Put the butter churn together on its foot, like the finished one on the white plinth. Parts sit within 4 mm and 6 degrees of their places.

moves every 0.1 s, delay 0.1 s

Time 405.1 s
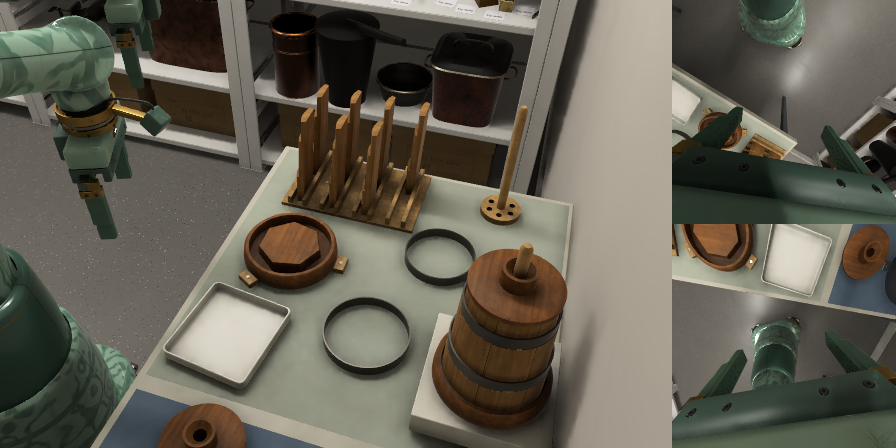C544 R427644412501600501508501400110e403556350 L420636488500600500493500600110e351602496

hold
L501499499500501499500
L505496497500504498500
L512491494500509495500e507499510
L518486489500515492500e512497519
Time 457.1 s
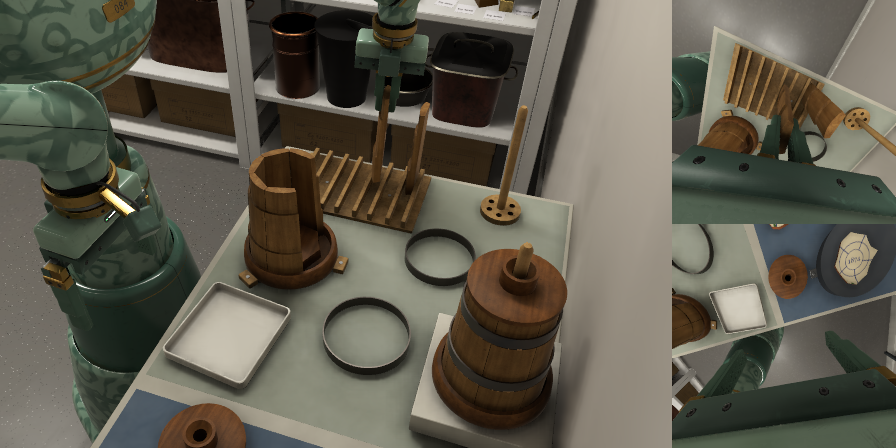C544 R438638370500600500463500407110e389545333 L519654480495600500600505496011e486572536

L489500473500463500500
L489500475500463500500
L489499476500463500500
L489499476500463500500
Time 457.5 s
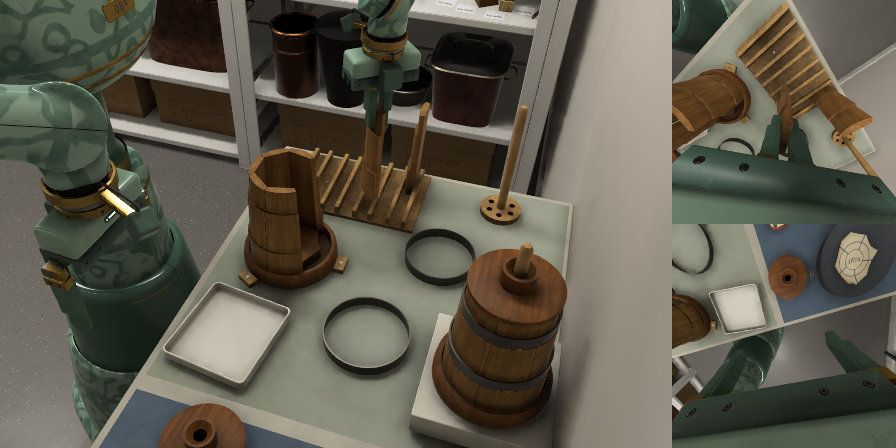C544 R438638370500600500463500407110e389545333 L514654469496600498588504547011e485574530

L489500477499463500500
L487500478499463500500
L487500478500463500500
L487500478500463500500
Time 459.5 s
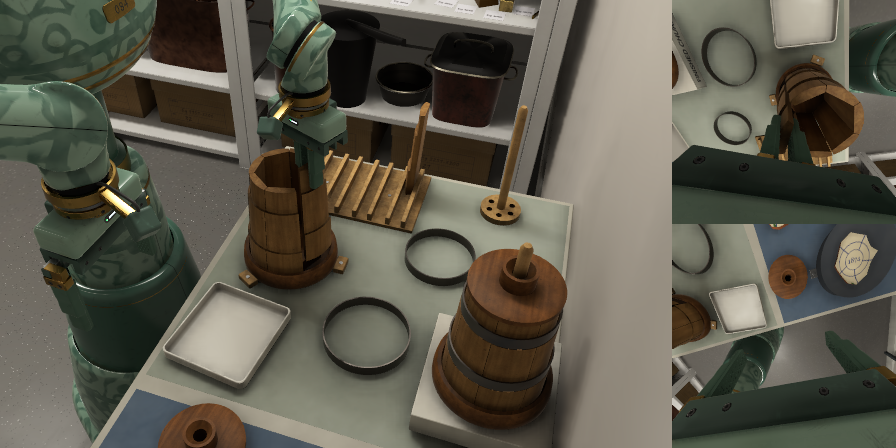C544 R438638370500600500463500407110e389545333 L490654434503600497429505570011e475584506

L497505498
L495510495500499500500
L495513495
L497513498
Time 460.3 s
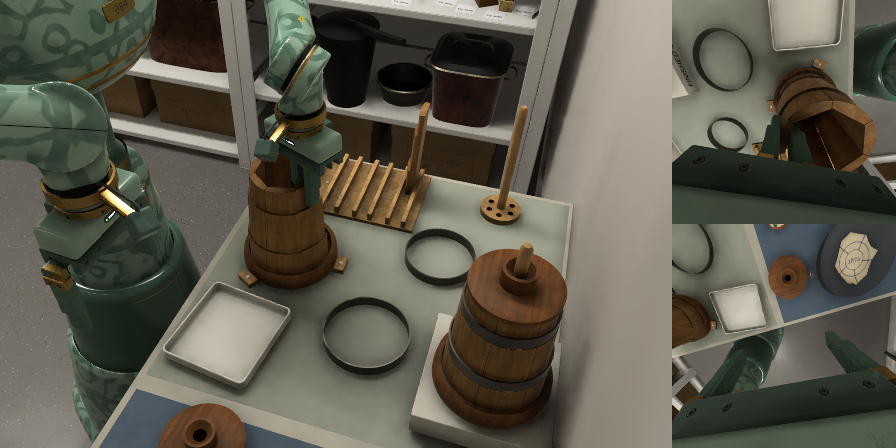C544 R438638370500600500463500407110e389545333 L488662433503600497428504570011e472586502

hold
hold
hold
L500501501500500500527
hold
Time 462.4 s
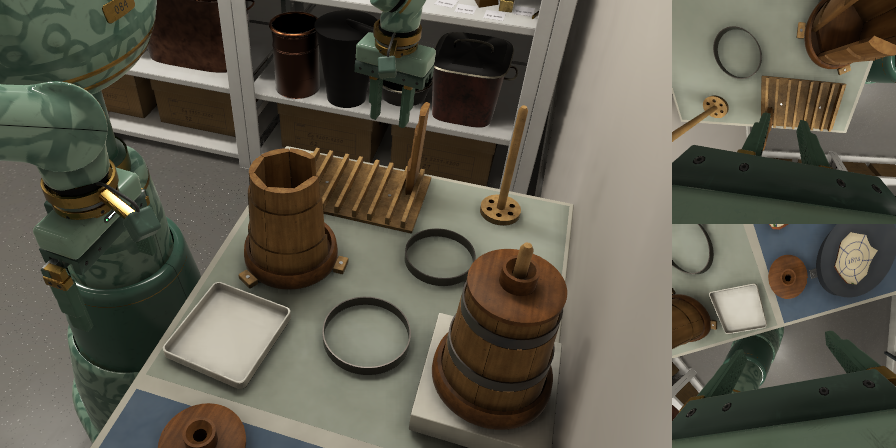C544 R438638370500600500463500407110e389545333 L525650472497600501409497542038e484576527

L534504536501492501500
L526503528500494501500
L515502517500496500500
L506500507
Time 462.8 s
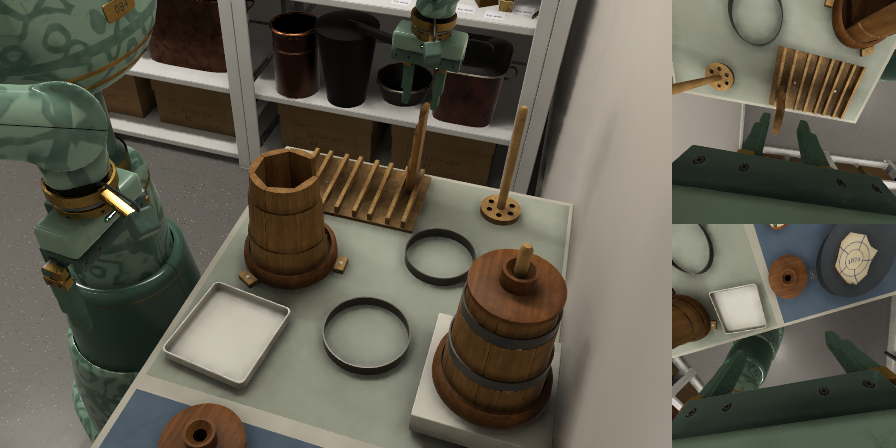C544 R438638370500600500463500407110e389545333 L536652484495600501406495534038e486574528

hold
hold
hold
L500500500
hold
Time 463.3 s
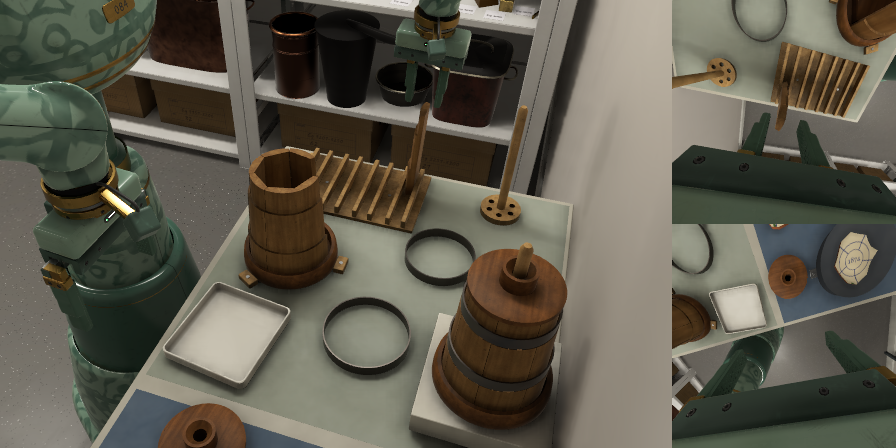C544 R438638370500600500463500407110e389545333 L536652484496600501406496533038e486574528

hold
L501507500
L502514499
L501520499
L500521500
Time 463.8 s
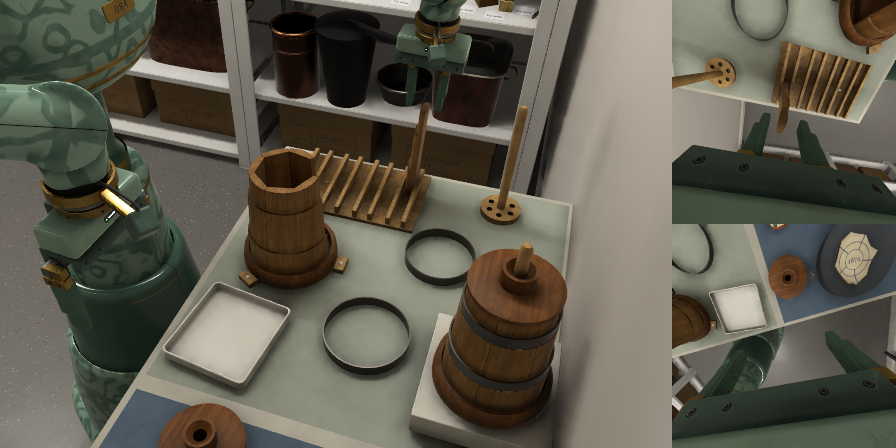C544 R438638370500600500463500407110e389545333 L537656484496600501406496533038e485575523

L499519501
L499515500
L499508500
hold
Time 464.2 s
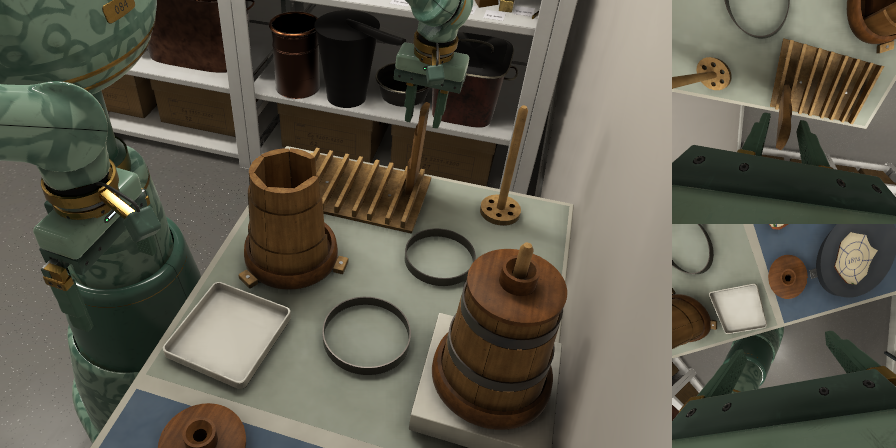C544 R438638370500600500463500407110e389545333 L537663484496600501406496533038e484576518

hold
hold
hold
L500500500500500500462
hold
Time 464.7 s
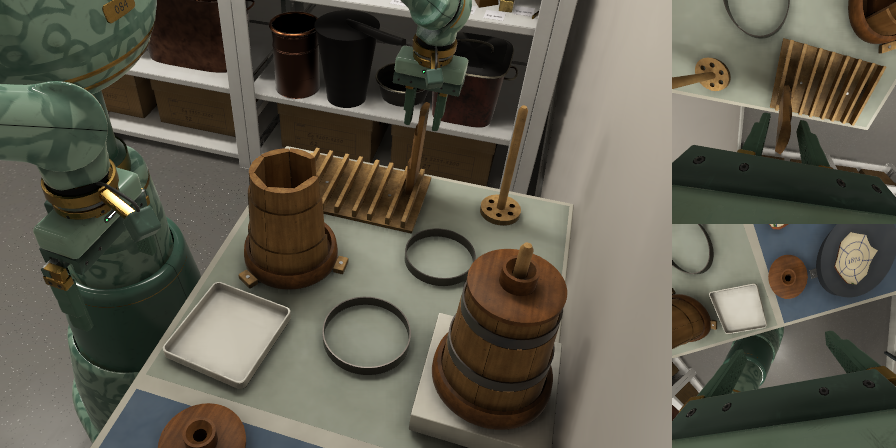C544 R438638370500600500463500407110e389545333 L537664484496600501406496533038e484576518

L500499500
hold
L500498501
L499490500
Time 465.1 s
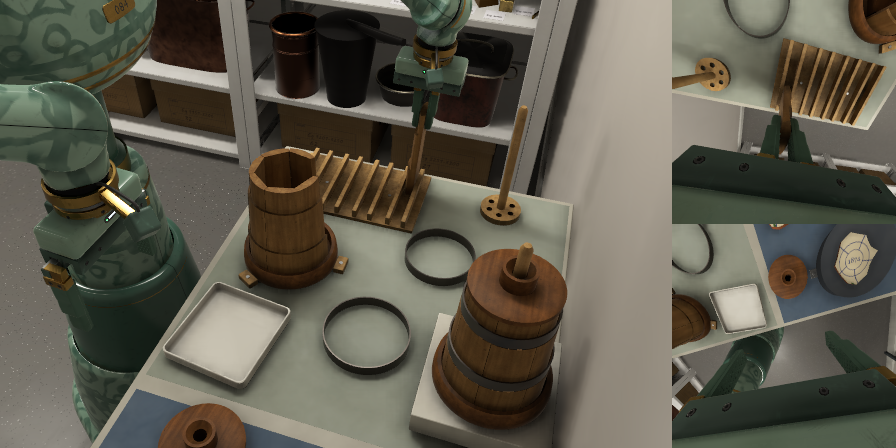C544 R438638370500600500463500407110e389545333 L537663484496600501406496533011e484576518

L498482499500501500500
L493478492500508500500
L487480484500518501500
L481486477500527501500e501498502
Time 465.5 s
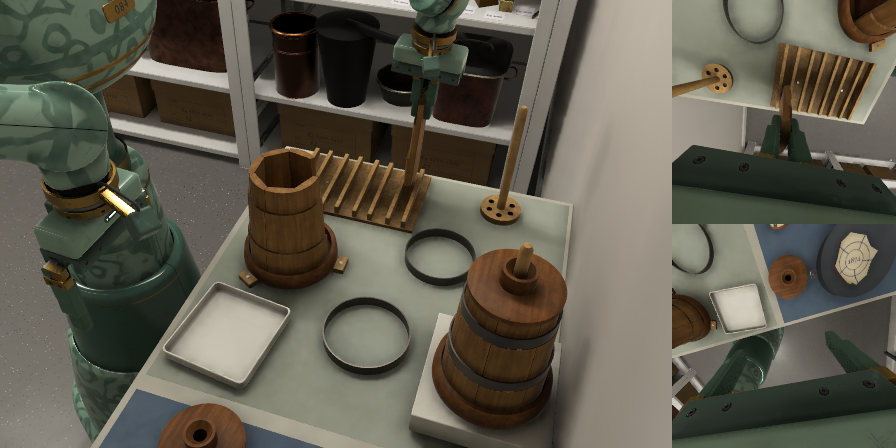C544 R438638370500600500463500407110e389545333 L534655480496600502411496545011e485575524

L479493475500533500500e501500497
L479498475500536500500e499502494
L481499478500536501500
L482499480500537501500
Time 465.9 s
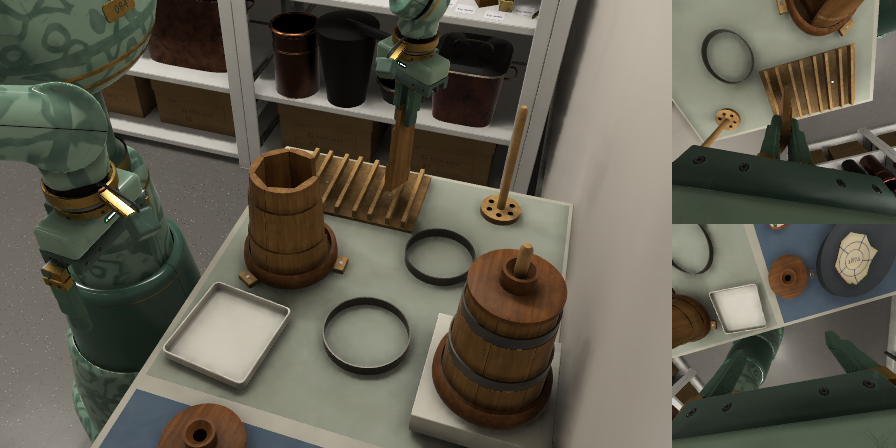C544 R438638370500600500463500407110e389545333 L526654470497600504443495582011e484576522

L483499481500536500500
L483500481500537500500
L483500482500536500500
L483500483500536500500
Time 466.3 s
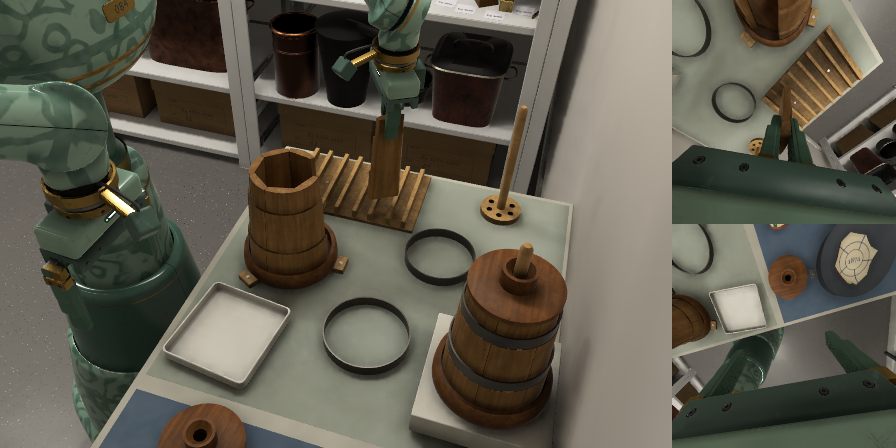C544 R438638370500600500463500407110e389545333 L519654463500600505493495600011e483577520

L484500484500536500500
L484500484500537501500
L484500484500537501500
L484499484500536500500
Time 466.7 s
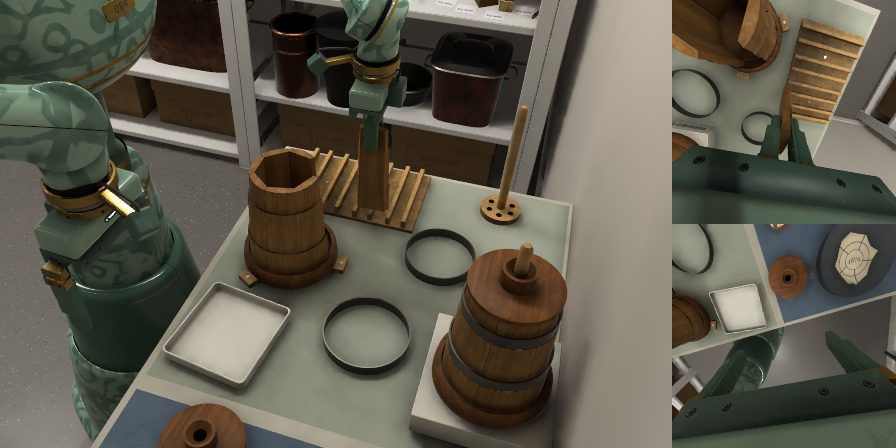C544 R438638370500600500463500407110e389545333 L512654456502600504545495589011e482578517

L483499484500536500500
L483500485500536500500e501499494
L481500484500537500500
L480499484500536500500
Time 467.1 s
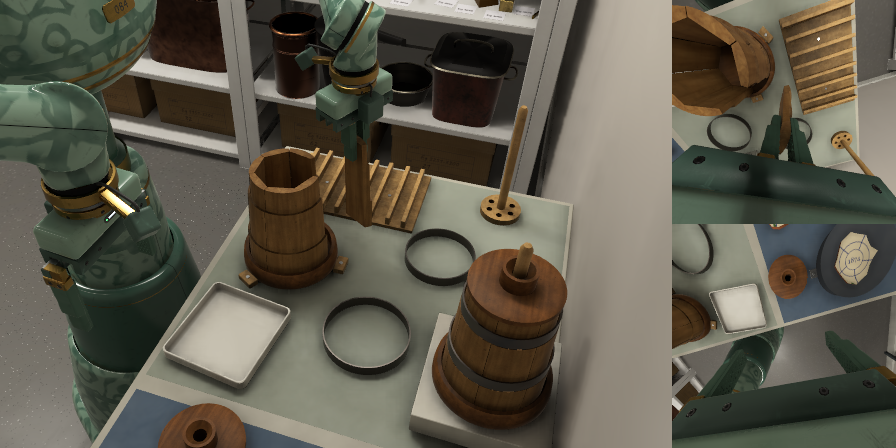C544 R438638370500600500463500407110e389545333 L505654449504600503584495554011e482578514

L478499484500535501500
L480500488500528501500
L483500491500521500500
L490500495500511500500
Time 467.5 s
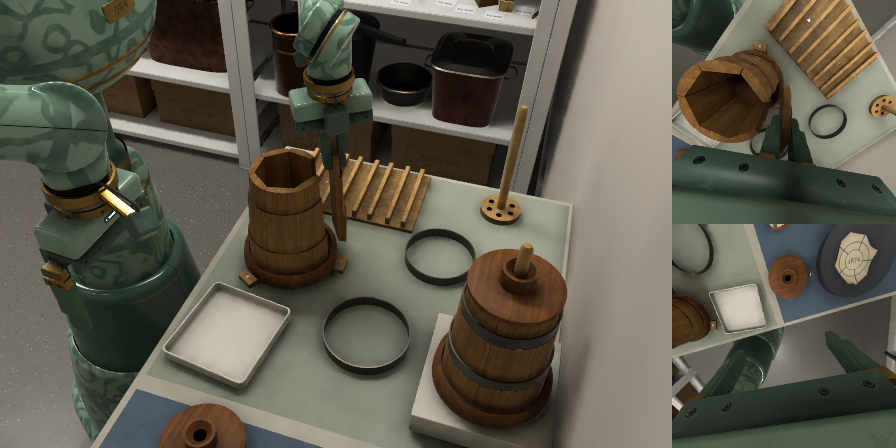C544 R438638370500600500463500407110e389545333 L496654444505600501599495515011e481579512

hold
hold
hold
hold
L492503501499501500500
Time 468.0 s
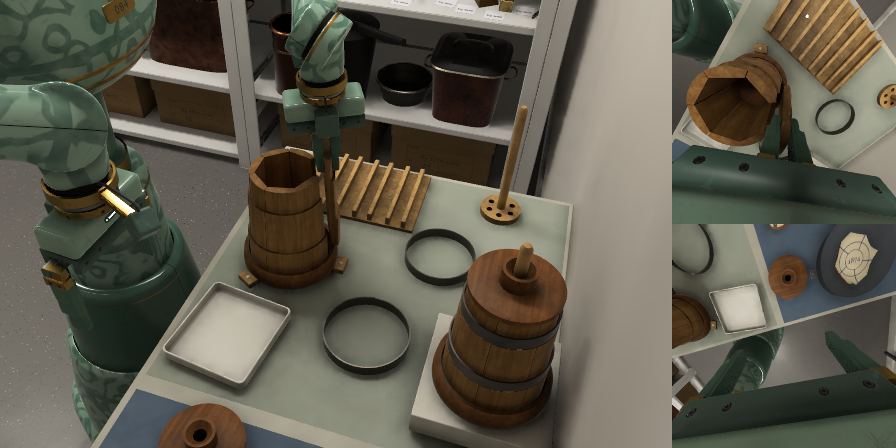C544 R438638370500600500463500407110e389545333 L496654443504600501599496512011e481579511

L486507502
L488511502
L494513501
L498514500
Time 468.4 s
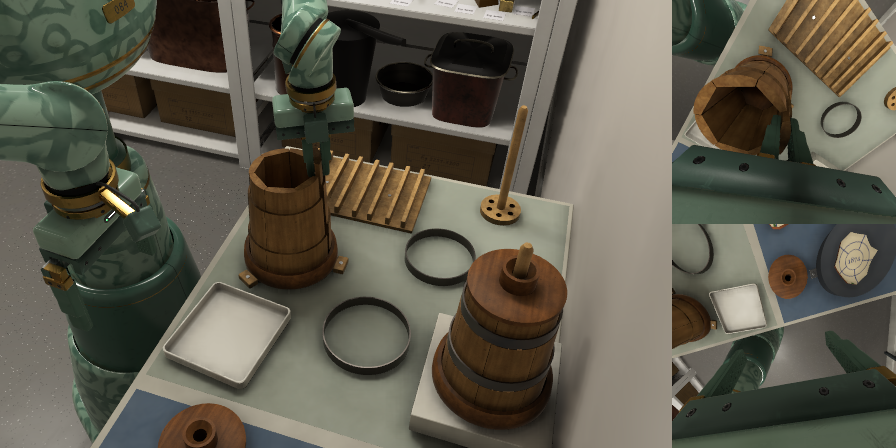C544 R438638370500600500463500407110e389545333 L491659444504600500599496511011e479581512

L500513501500500499500
L500508501
hold
L500499500
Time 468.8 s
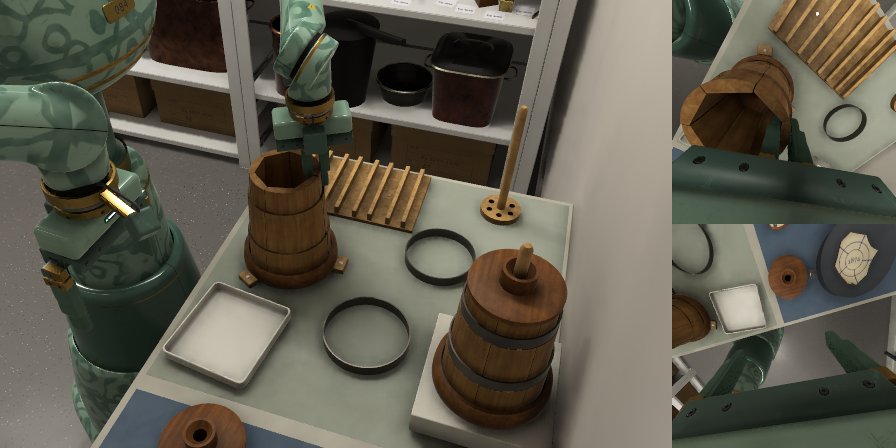C544 R438638370500600500463500407110e389545333 L491662444505600500599495511011e478583511

L500499500
L500499500500500500540
L500499500500500500540
L500499500500500500540
L500500500500500500540
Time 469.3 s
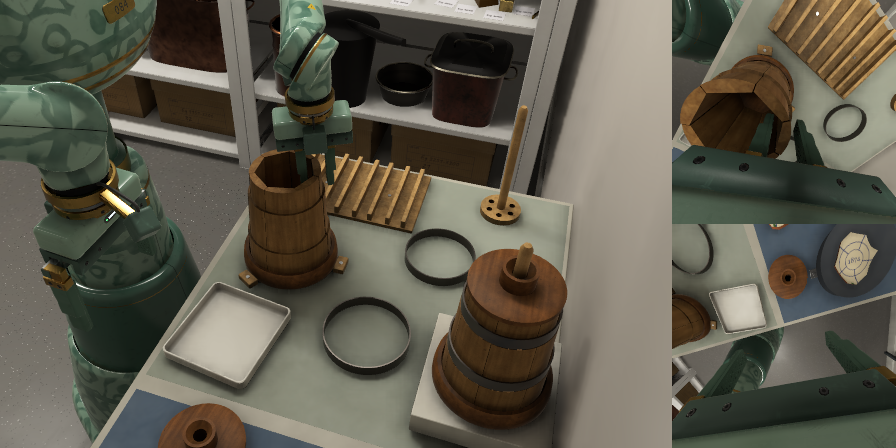C544 R438638370500600500463500407110e389545333 L491662444505600500599495511053e478582511

L500500500500500500540
L499500500500500500527
hold
hold
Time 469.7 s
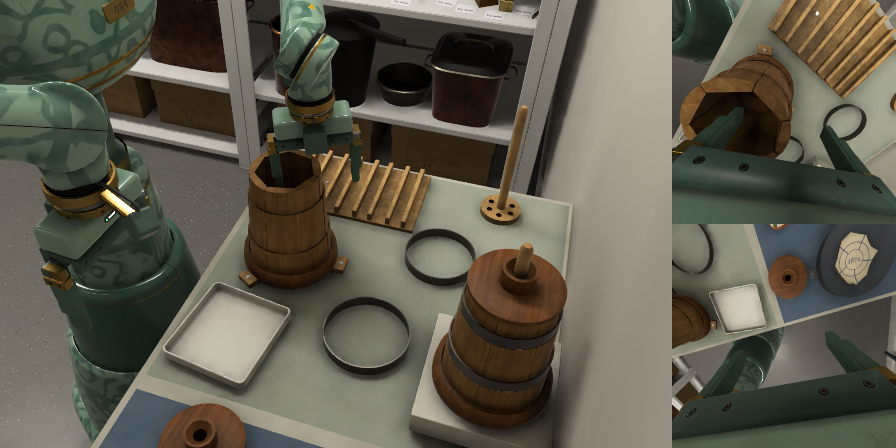C544 R438638370500600500463500407110e389545333 L491662443505600500599495511110e478582511

R501499501500501500500 L500498501
R511495503501508502500 L500488501
R523489505502517503500 L499475500
R536483507503527505500 L500463498499504500500
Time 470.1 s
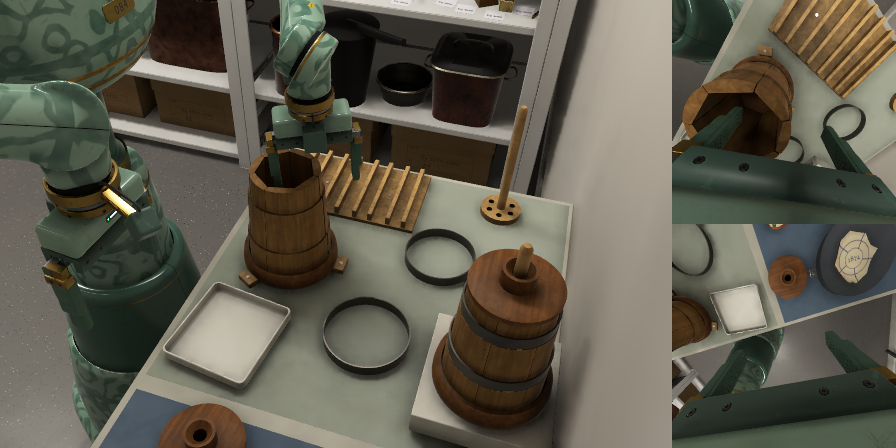C544 R441637371499600501456500410110e393546334 L491659444505600500599495511110e479581513

R545479510504533506500 L504457495498508500500
R550477512505537506500 L512455484497511501500
R551476512506537505500 L521456474497514502500
R552476511507537504500 L526458467497516502500
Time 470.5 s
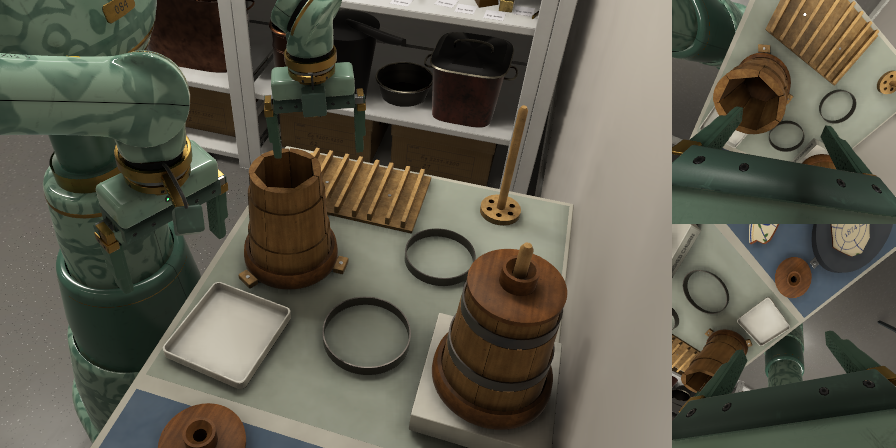C544 R460628375493599510418500442110e407547338 L495641439504600496600496499110e486574512

R553476511508537503500 L527459465496516502500
R553476512508538501500 L527459466496516502500
R553477512508538500500 L527459467496516502500
R553477511507537499500 L526461467496515502500
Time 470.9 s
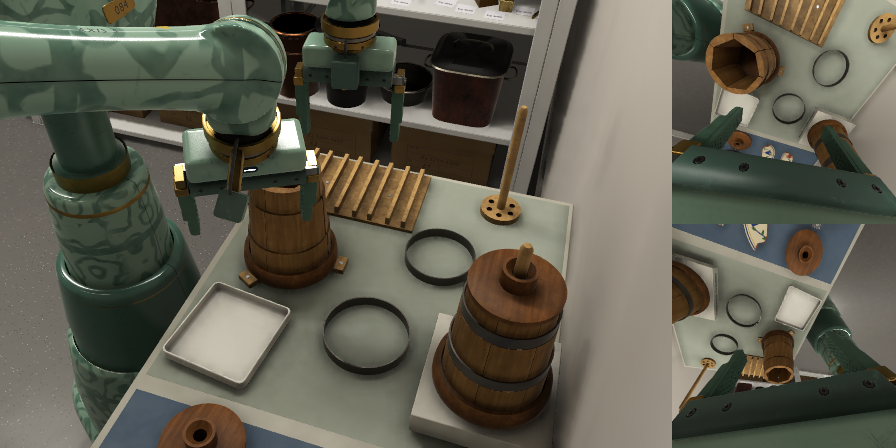C544 R482618380498597525400499493110e418548344 L506624425499600490597498476110e489564499

R552477510507535498500 L525462468496515502500
R542482507506528497500 L519470475497512502500
R530487505504521497500 L514479483498508501500
R515493503501511498500 L507490492498504500500
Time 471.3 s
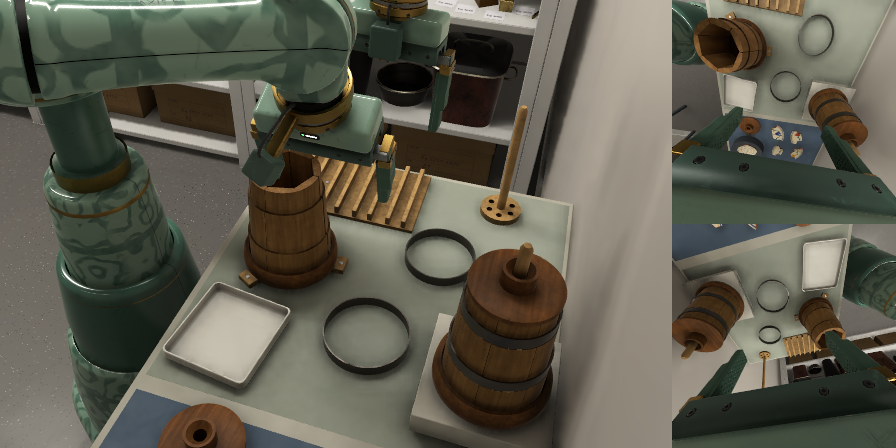C544 R502610384512594532408499538110e425549350 L516610413493599487591501458110e488554485

hold
L500499501
hold
hold
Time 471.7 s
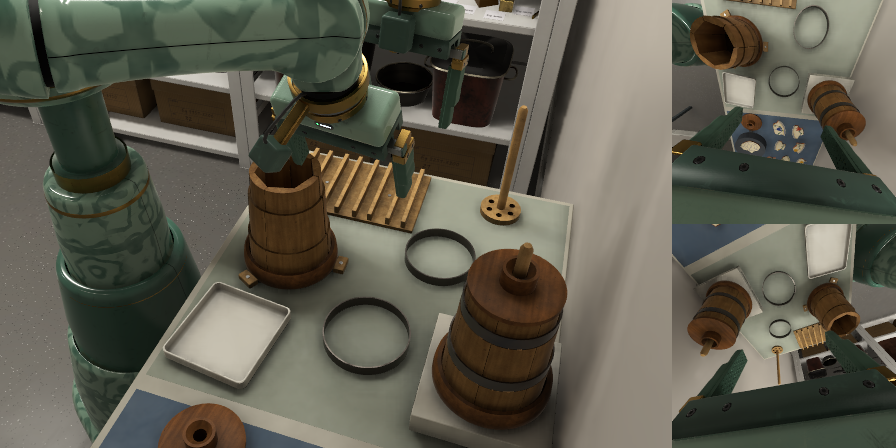C544 R504609385515594532410500544110e426549350 L517609412493599485590500456110e488553485

R500502500 L499502500
R500506500e500505500 L499506500e499506499
R500510500e500509499 L499510501e499512499
R499514500e500513498 L500514501e500517499
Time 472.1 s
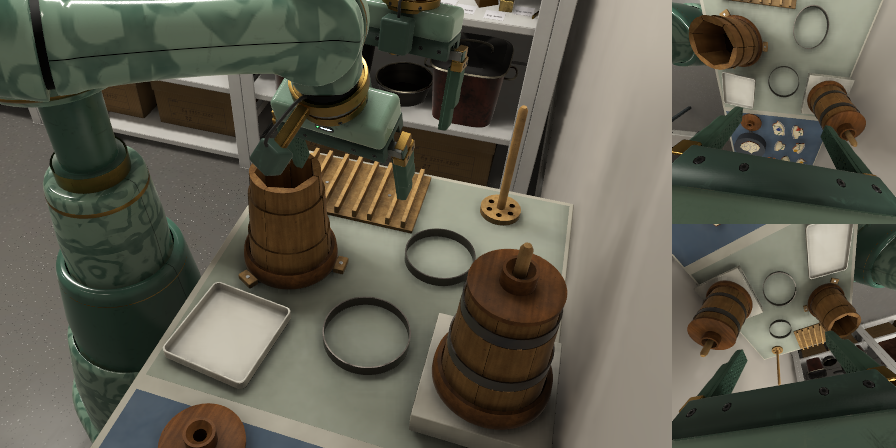C544 R504611384515594532410500544110e426551350 L517610412493599486590500456110e488556485

R500517500e500516498 L500517500e500521499
R499521500e500519498 L500521500e499524499
R500523500e500521499 L499524500e499525499
R500525501e501522500 L499526500e498525498
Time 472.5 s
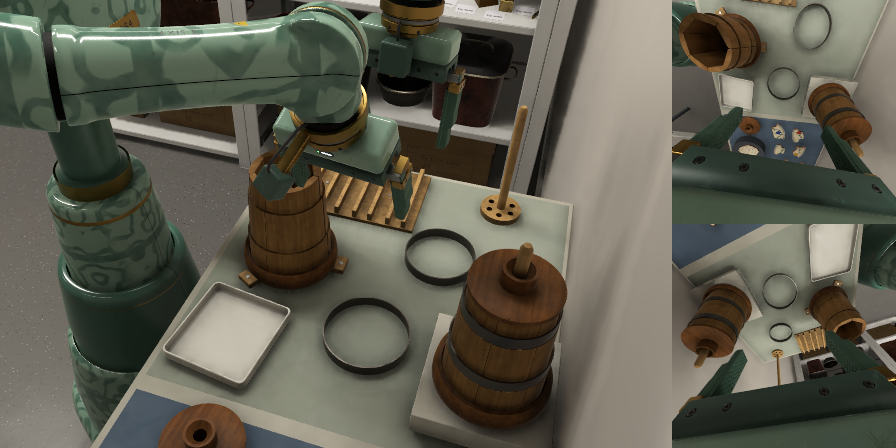C544 R504619384515594532410500544110e426558350 L517618412493599486590500456110e488565485

R499522501e501520499 L499522500e500523499
R499521500e500520498 L500521500e500522500
R500519500e500519498 L500519501e501521500
R500519500e501518498 L499518501e501521500
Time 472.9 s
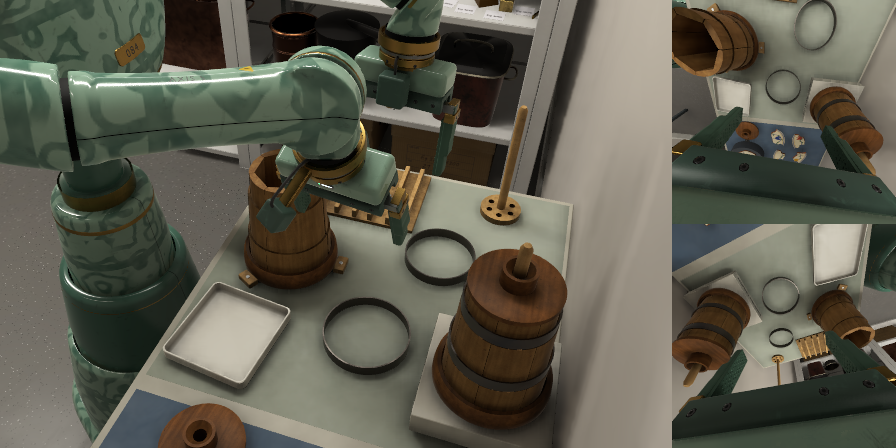C544 R504628384515594532410500544110e426567350 L517628412493599486590500456110e488575484

R500517501e500517498 L499517500e501520500
R499518501e500518498 L499518500e501520499
R499518500e500518498 L500518500e501520499
R499519500e500519498 L500519501e502521500
